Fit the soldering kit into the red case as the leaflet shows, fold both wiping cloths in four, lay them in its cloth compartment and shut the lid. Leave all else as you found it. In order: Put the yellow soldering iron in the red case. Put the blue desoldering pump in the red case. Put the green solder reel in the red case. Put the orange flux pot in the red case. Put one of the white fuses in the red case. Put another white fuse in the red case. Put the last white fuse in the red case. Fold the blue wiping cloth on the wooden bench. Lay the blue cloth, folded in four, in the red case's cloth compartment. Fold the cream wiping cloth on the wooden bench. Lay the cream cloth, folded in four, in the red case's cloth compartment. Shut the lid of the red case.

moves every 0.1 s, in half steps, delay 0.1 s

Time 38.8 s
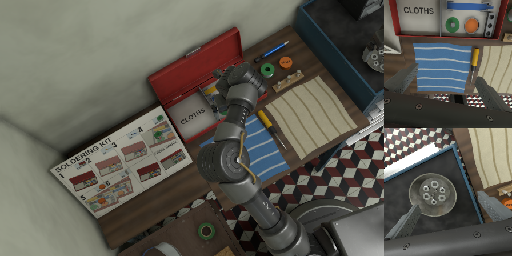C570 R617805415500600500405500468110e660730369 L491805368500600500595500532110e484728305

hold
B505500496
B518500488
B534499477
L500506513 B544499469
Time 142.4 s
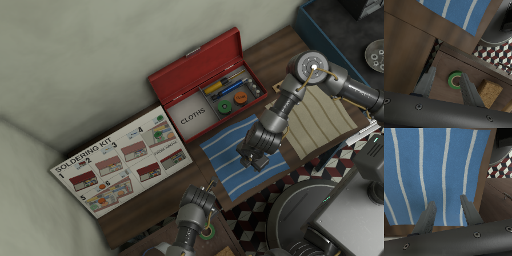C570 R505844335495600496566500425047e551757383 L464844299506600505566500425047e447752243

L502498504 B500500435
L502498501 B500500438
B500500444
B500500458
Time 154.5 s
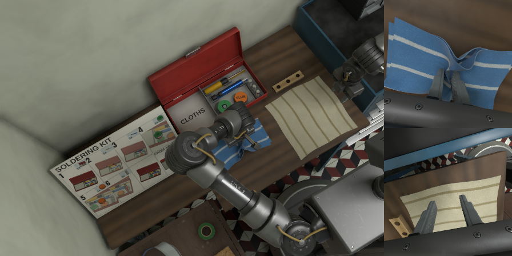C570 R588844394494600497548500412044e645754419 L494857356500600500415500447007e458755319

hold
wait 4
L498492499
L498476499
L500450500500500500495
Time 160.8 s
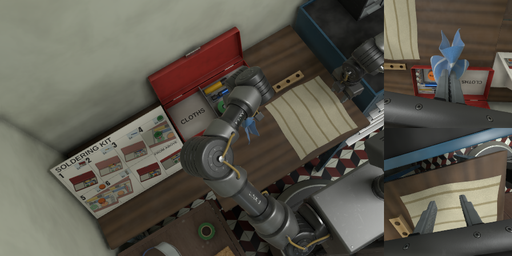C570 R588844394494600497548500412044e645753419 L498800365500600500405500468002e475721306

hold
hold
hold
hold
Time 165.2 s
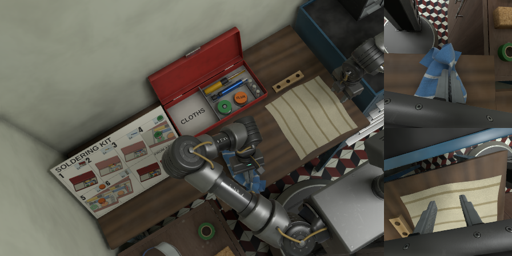C570 R587844394494600497548500412044e645754419 L502850316507589455405492470002e457751315

hold
hold
R462500483 L500500500500502500514
R426500465500498500500 L500500500500502500528
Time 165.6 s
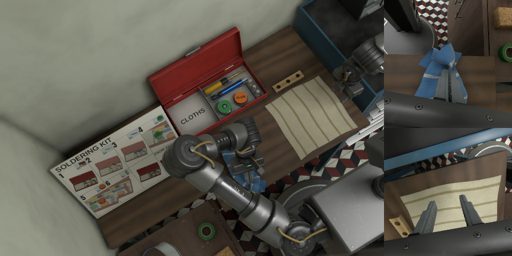C570 R585844393494600497548500412044e642753419 L502849316506589455405492471008e457751315

R414500458 L498500499500500500500
R421500462500498500500e410492484 L496500500
R424498464 L499488506
R424498464499498502500 L499474513500498500500
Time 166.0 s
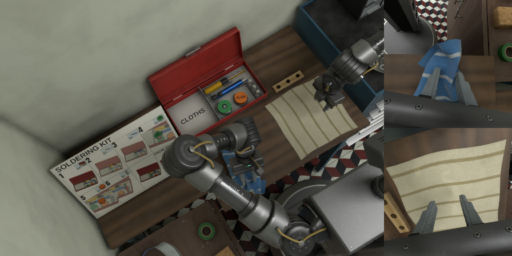C570 R567844385494600497549500413044e621752416 L501849317506589455405492471030e457750315

R421500462500496500500 L494460522502492501500
R421500462 L486452529502480504503
R419500461 L473464528506460510500
R419500461499498502500e425500462 L463482525508440514505
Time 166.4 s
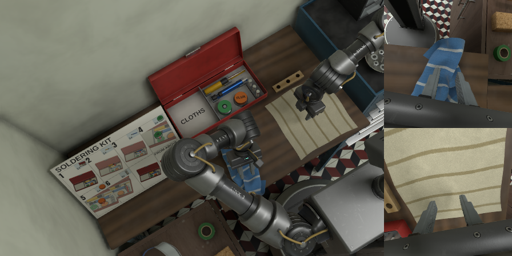C570 R550844377495600497551500414044e603753409 L498840322510590458411490456033e456745309

R419500461e426498456 L459494523510428515500
R420498463502498501500 L460498518510428515503
R419500461 L460498518511426518500e471508438
R421500462499498502500 L460498518511426518500e475506442
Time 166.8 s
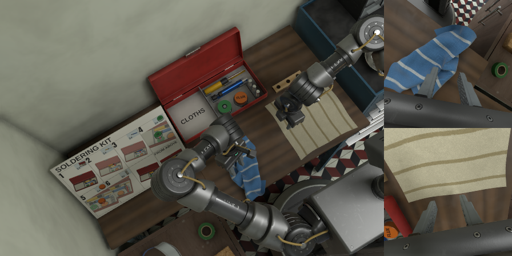C570 R532844368495600497552500415044e587753399 L489839327518595473449486415038e449747295

R422500463499496502500 L459498520511426518500e478508446
R424498464 L459500520511426518505e482510451
R428500466 L456500521511426518500e485510454
R433500469 L454498520511426518500e488508461
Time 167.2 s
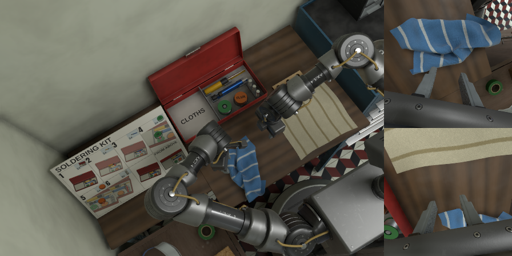C570 R516844361494600496554500416044e574755387 L480839331516598491503490401043e445749284

R444500473500498500500 L455498518510432515500e491504467
R455498479 L462498515508440514500
R475498488e482516483 L479498509505464507500
R491500495e494524503 L493498505502488504503
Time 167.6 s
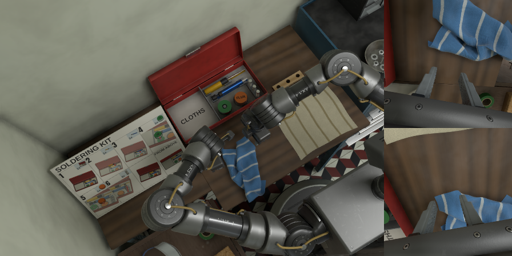C570 R506844356495600496554499416044e567757378 L472839334508600502543498410043e443750279

Re497524510 L498498503499498502500
R492500498 L495498504501492503500
R485500494 L491500504502486504500
R488500493502498501500 L493500501502490501500
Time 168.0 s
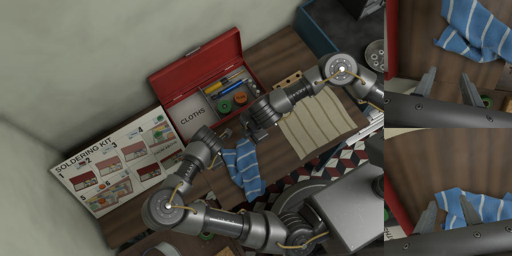C570 R504844355495600496554499416044e565760378 L471839335506600503549500413046e443750279

hold
R500500500
L502500501
hold
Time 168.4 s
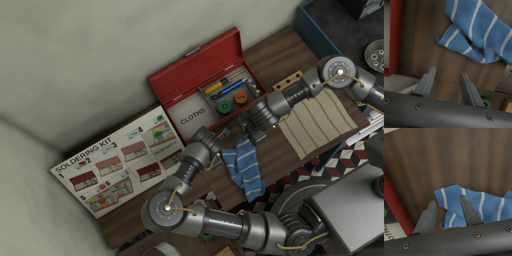C570 R504844355494600496555500417044e565760377 L471839335506600503550500414046e443750279

hold
R498508499499500502500
R500520500496498502500
R499534502495496504500
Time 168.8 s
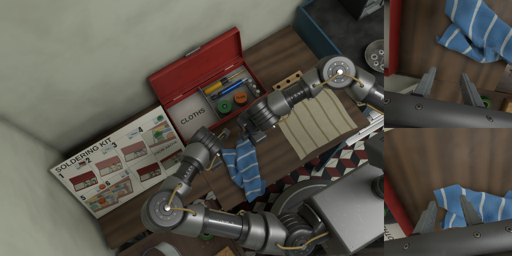C570 R503845355493600496555500417044e565761377 L471839335507600503550500414046e443750279

R496544500496494507500
R496546500496494507500
R498538499497496505500
R500528500498498503500
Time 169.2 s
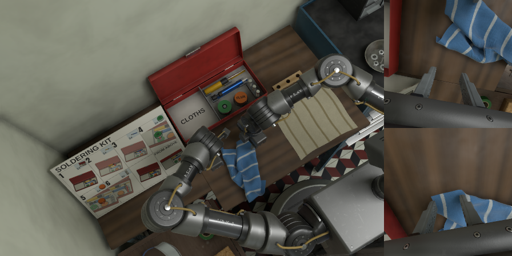C570 R503854355490599492558500419044e565768381 L471839335507600503550500414046e443750279

R500520500499500502490
hold
R500506500500500500490
R500506500500500500490
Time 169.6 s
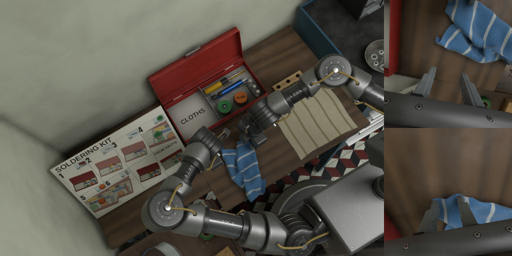C570 R503857355488599492559500419030e565771383 L471839335506600503550500414046e443750279

R500506500500500500490
R499506502500500500490
R499506502500500500490
R502506501500500500493
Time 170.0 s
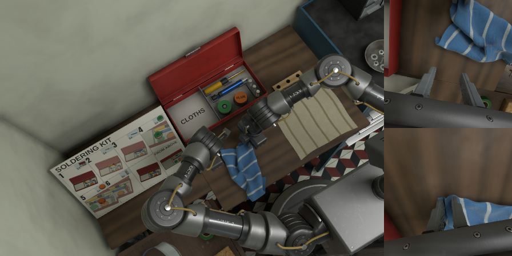C570 R503857355488599491559500419010e565771383 L471839335506600503550500414046e443750279

R502506501500500500495
hold
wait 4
R504496505
R512488511501500498500
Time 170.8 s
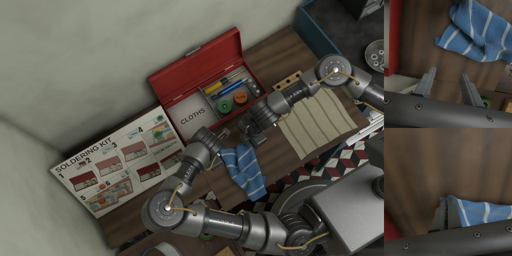C570 R503857355488599491559500419003e565771383 L471839335506600503550500414046e443750279

R524482523
R539482533501502498500
R548486541502502497500
R552492546502502497500
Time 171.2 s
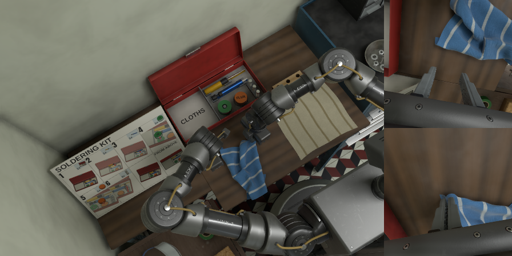C570 R507854359489599492559500419003e569768388 L470839335507600503550500414046e443750279

R552496546503502495500
R554496547503502495500
R553496544502502497500e540486534
R550496542502502497500
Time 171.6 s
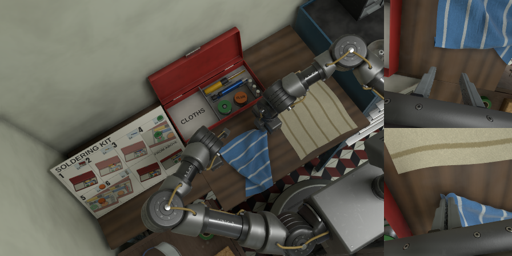C570 R519853369492600494557500418003e578766397 L471839335507600503550500414046e443750279

R540498534502502497500
R527498522
R513498510501500498500
hold
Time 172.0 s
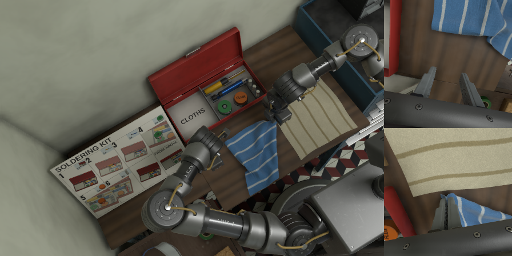C570 R527852376494600495556500417003e585764402 L471839335506600503550500414046e443750279

hold
hold
L509502508
L520508518500498500500
